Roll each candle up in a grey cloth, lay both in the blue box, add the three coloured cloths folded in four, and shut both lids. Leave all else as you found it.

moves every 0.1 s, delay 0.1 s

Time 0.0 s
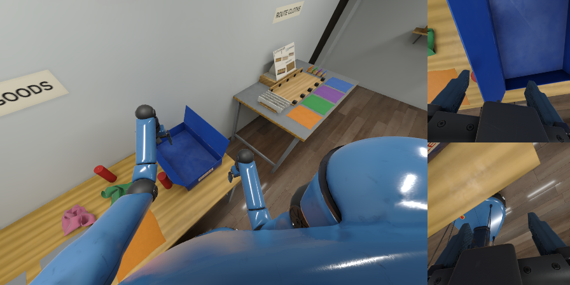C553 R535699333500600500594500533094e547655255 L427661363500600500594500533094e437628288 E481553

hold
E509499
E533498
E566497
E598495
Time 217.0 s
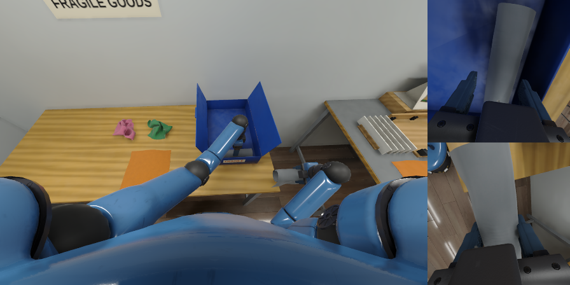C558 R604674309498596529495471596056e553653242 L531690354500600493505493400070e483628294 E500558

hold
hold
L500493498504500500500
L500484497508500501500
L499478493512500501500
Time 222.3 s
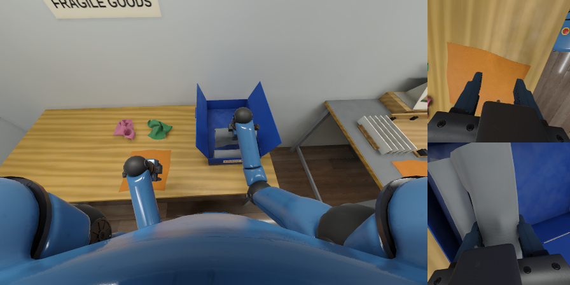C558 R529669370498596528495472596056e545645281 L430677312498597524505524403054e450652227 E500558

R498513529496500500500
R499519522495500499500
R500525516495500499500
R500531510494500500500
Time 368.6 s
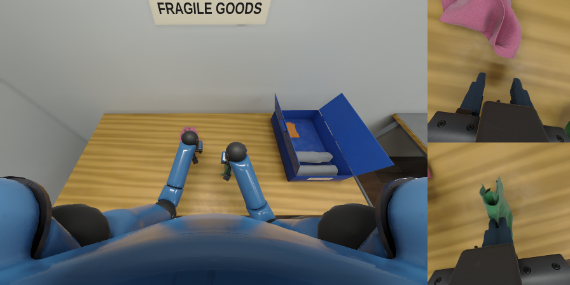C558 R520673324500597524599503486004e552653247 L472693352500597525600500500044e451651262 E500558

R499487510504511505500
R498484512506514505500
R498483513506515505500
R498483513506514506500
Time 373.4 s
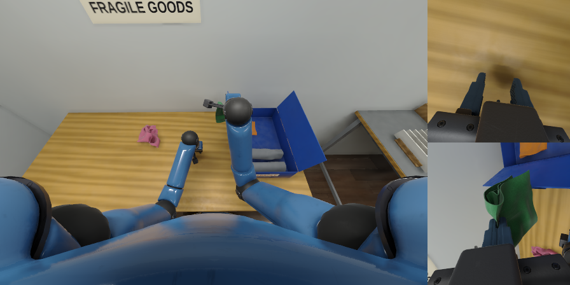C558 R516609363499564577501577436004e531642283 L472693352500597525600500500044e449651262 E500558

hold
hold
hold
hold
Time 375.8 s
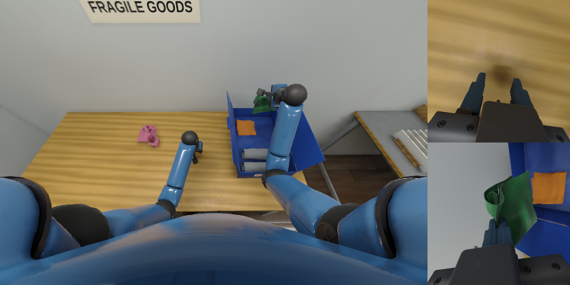C558 R569622391499567575500575433004e560640291 L472693352500597525600500500044e451651262 E500558

R523524521499500500500
R518528522498500500500
R515530523
R514531524499500499500
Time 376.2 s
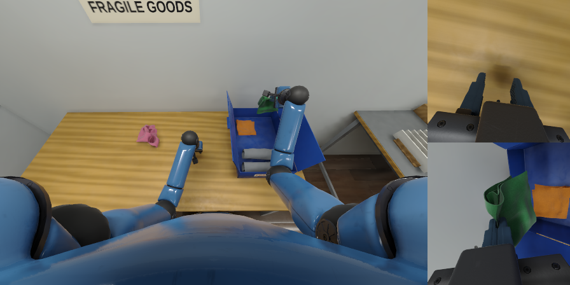C558 R578633401499569573500573431004e564638293 L472693352500597525600500500044e451651262 E500558

R514531524498500499500
R514531524
R514531523499500500500
R513532523498500500500
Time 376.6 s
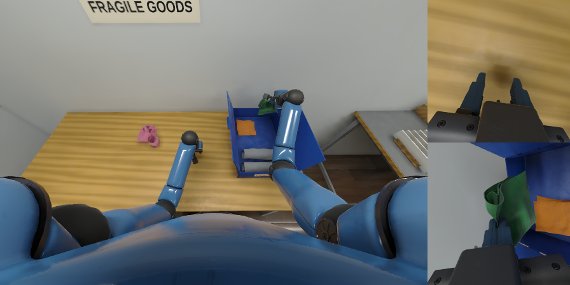C558 R585647412499570571501571430004e567635297 L472693352500597525600500500044e451651262 E500558

R511532523498500500500
R510533523498500500500
R508534523498500500500
R505533521498500500500
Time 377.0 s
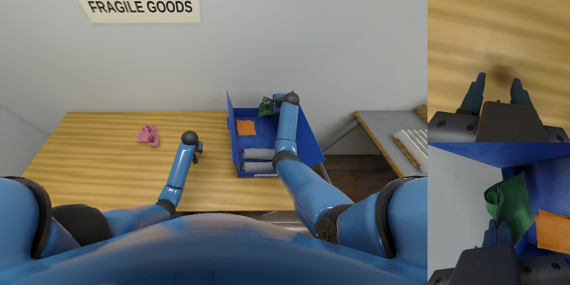C558 R590662422499573569501569427004e570629304 L472693352500597525600500500044e451651262 E500558

R503526516
R501518511499500499500
R500509506
hold
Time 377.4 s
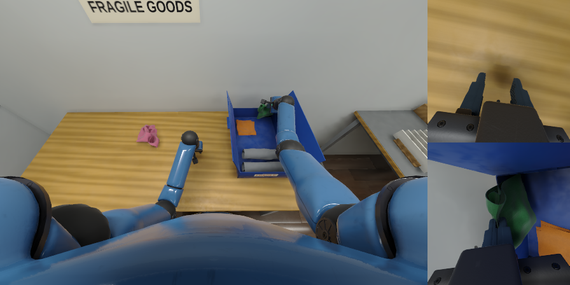C558 R592673428499574567501567426004e572620312 L472693352500597525600500500044e451651262 E500558

hold
hold
hold
hold
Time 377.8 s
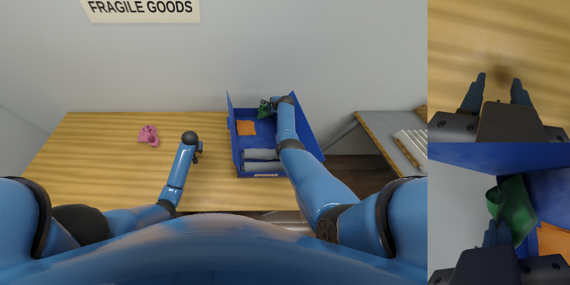C558 R592673429499574567501567426004e572619313 L472693352500597525600500500044e451651262 E500558

hold
hold
hold
R498504498499501500500
R497509495
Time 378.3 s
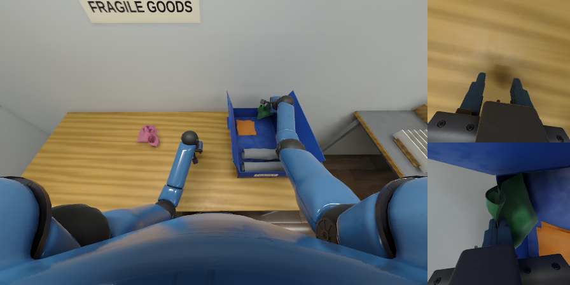C558 R592673429499574567501567426004e572619313 L472693352500597525600500500044e451651262 E500558

R497513490498500501500
R497513486497500501500
R498512482496500500500
R499511479496500500500
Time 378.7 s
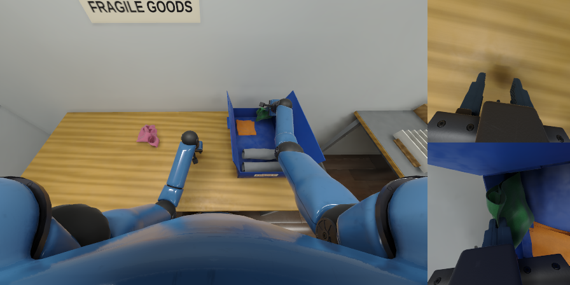C558 R591678425499576565500565424004e571622310 L472693352500597525600500500044e451651262 E500558

R500511478496500500500
R500512479496500500500
R501512480496500500500
R501512480495500500500
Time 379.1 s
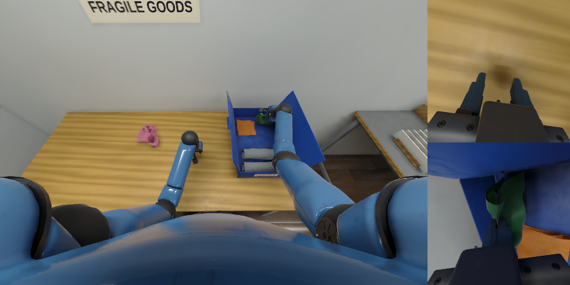C558 R590683416499580560500560420004e570629304 L472693352500597525600500500044e451651262 E500558

R500513480495500500500
R500515481496500500500
R500515482496500500500
R500515482496500500500
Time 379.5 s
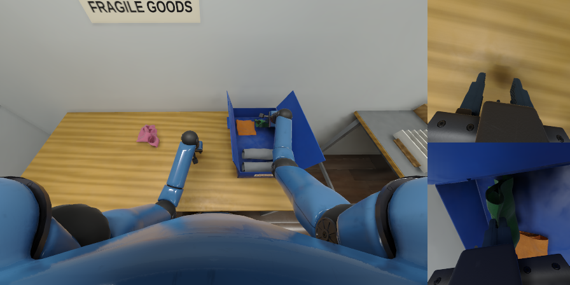C558 R590689407499584554500554416004e569633298 L472693352500597525600500500044e451651262 E500558

R500516482496500500500
R500516482496500500500
R500515482495500500500
R500514482495500500500
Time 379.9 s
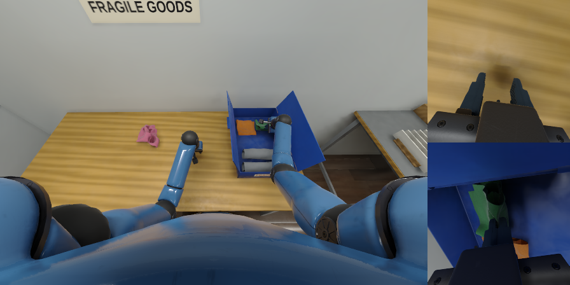C558 R590696399499587549500549413004e568637294 L472693352500597525600500500044e451651262 E500558

R500514481495500500500
R500513480495500500500
R500509484
R500506489498500500500
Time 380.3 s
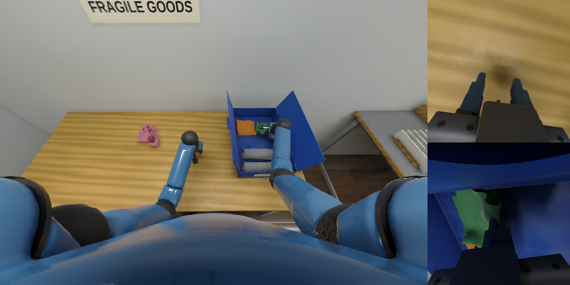C558 R591702391499591543500543409004e568639290 L472693352500597525600500500044e451651262 E500558

R500503495498500500500
R500501498
hold
hold
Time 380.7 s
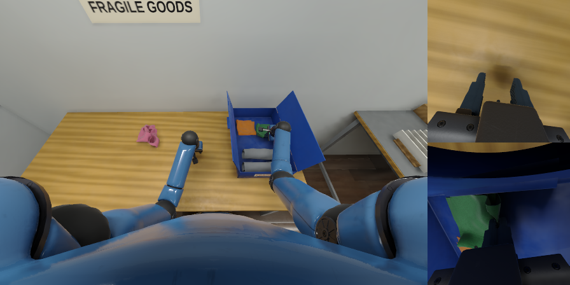C558 R591704388499591541500541409004e567640288 L472693352500597525600500500044e451651262 E500558

R501499498497500500508
R501498495494500499520
R500498494493500499500
R500498494493500500500
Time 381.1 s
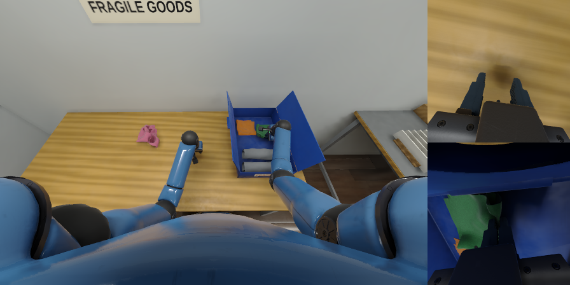C558 R591703387500594535501535406014e568640289 L472693352500597525600500500044e451651262 E500558

R500498495493500500500
R500499494493500500500
R500500492493500500500
R500501489492500500500
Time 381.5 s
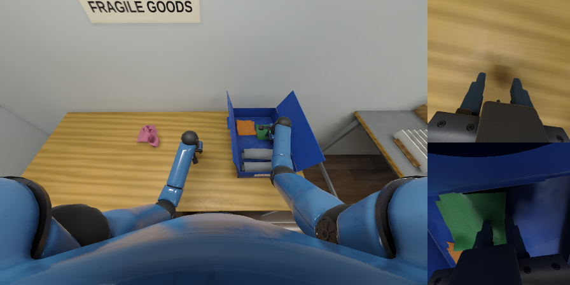C558 R591703384500597525501525403024e568638292 L472693352500597525600500500044e451651262 E500558

R500500487492500500500
R500499486492500500500
R500499486494500500500
R500497488496500500500
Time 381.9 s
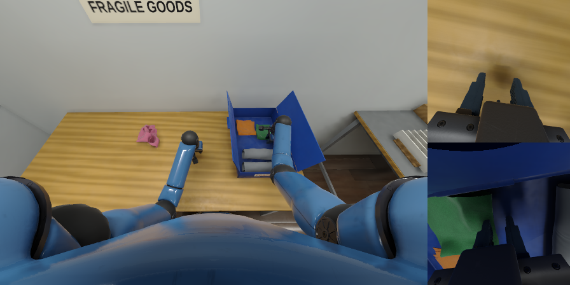C558 R591703378500599514501514401024e568637294 L472693352500597525600500500044e451651262 E500558

R500488492499500500500
R500477498503500500486
R500470505506500500500
R500469510507500500500
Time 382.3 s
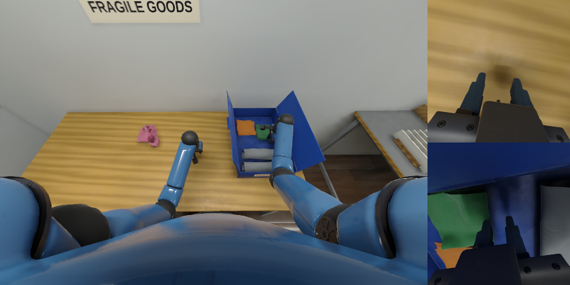C558 R591696376500599515501515401024e568639291 L472693352500597525600500500044e451651262 E500558

R500481507505500500500
R500494503
hold
hold
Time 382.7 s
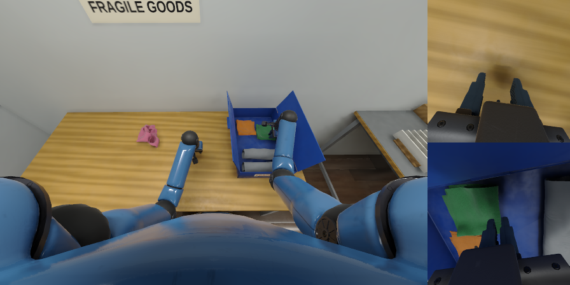C558 R591689379500598521501521402010e568639290 L472693352500597525600500500044e451651262 E500558

hold
hold
R498489500503497499510
R495478502506495499500
R493468504509492498500
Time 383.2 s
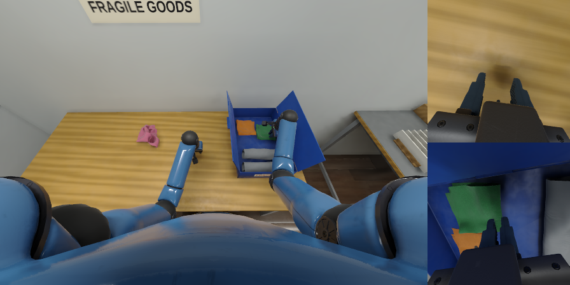C558 R590686379500597524504524403010e567640289 L472693352500597525600500500044e451651262 E500558

R491461504511490497529
R491461502512489496500
R491465499511488495500
R491470496508487494500
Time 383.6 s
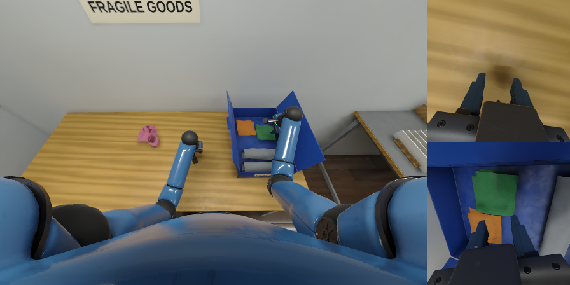C558 R587670380500592540520539410040e566643285 L472693352500597525600500500044e451651262 E500558

R492473494507487493500
R493475493507487493500
R493476492506487492500
R493476492506487492500
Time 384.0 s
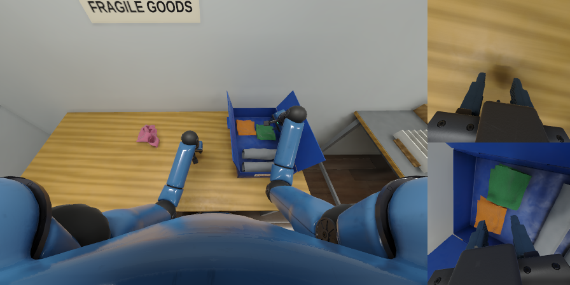C558 R583658377501587550541545421040e564645280 L472693352500597525600500500044e451651262 E500558

R492475493507487492500
R492477492506487492500
R493478492505487492500
R494481492505487491500
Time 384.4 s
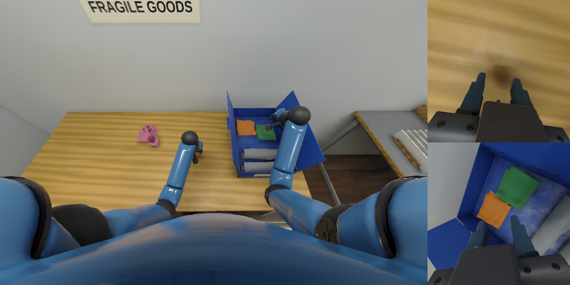C558 R580648374501581558562546436040e563647277 L472693352500597525600500500044e451651262 E500558

R494484491504487490500
R494485491503487490500
R494486491503487490500
R494487491503488489500
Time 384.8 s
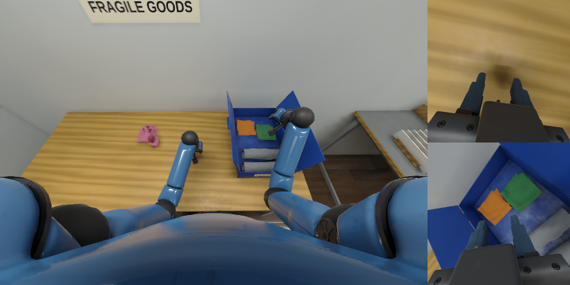C558 R577641370500578563579538453040e562648275 L472693352500597525600500500044e451651262 E500558

R495486491503488489500
R495486491503488489500
R495487490503488490500
R494487490503487490500
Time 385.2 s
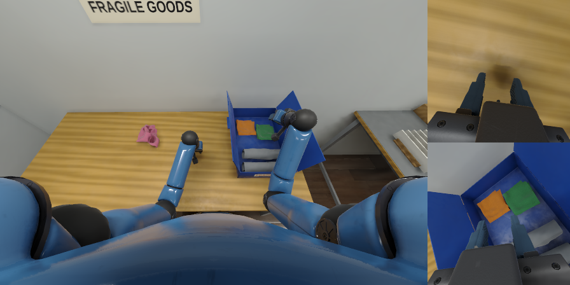C558 R575635366501574567592526470040e561648273 L472693352500597525600500500044e451651262 E500558

R494487491503488490500
R496490493503491492500
R497493495502493494500
hold
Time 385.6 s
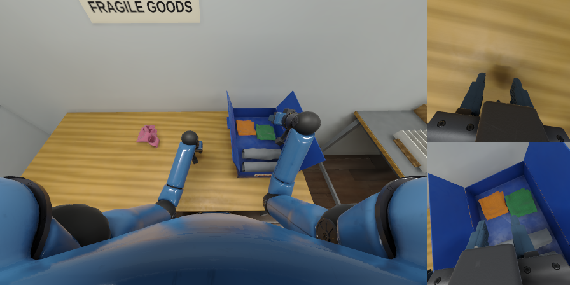C558 R573630362499571570598514487040e560649271 L472693352500597525600500500044e451651262 E500558

hold
R500499500500500500500
R500499500
hold
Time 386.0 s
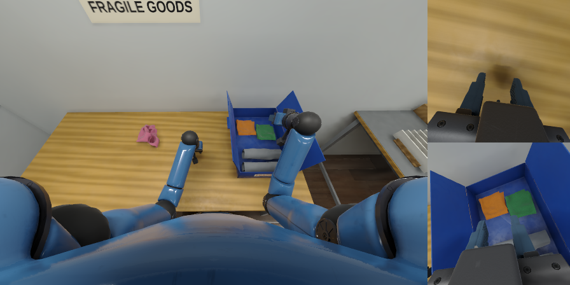C558 R572629362499571571599512489040e560649271 L472693352500597525600500500044e451651262 E500558

B500506500
B501516500
B502527500
B503537500
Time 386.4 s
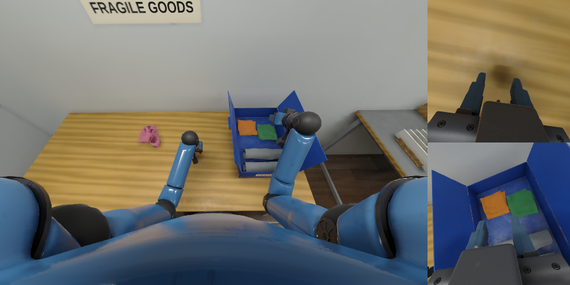C558 R572630362499571571599513489040e560649271 L471692352500597525600500500044e450651262 E500558

B504546500
B505554500
B505558500
B504561500
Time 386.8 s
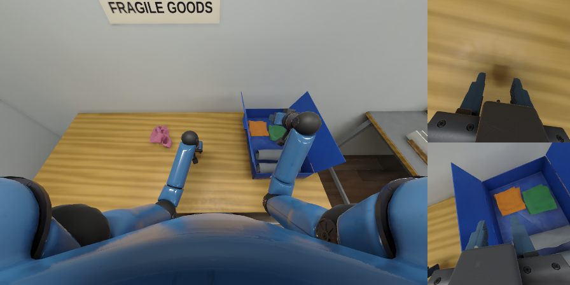C558 R572629362499571571599512489040e564649270 L472693352500597525600500500044e454651262 E500558

B504561500
B505560500
B505557500
B504552500
